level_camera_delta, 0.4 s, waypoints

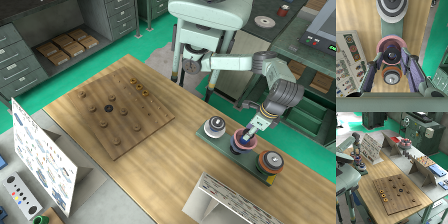R 362 636 350, -1 100 0, 64 0 77, 44. Base. Camera 835, 4 82 57, 100 -5 0

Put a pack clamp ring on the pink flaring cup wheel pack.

R503500497499500499487 B500500500
